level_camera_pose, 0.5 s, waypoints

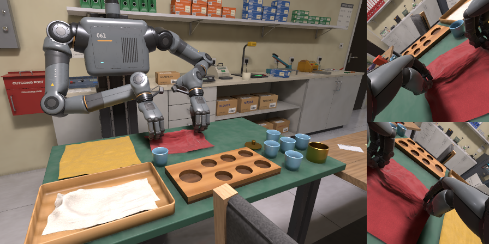R -100 334 783, 5 100 2, 46 0 -89, 0, tips 18 41 121, 24 56 124, 6 57 124, -13 54 121. L 58 331 850, -4 100 -2, -36 1 93, 0, tips 18 -43 121, 24 -57 124, 6 -56 123, -13 -54 121. Base. Camera 381, 0 34 94, 100 -1 0
R475583446505600502546500411000t500500500i500500500m500500500r500500500 L514583462496600498464501593000t500500500i500500500m500500500r500500500 B500500500

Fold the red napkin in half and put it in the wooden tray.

R475581446505600502546500411000t501503499i500498499m500499500 L514581462496600499464500593001t500498499i500503499
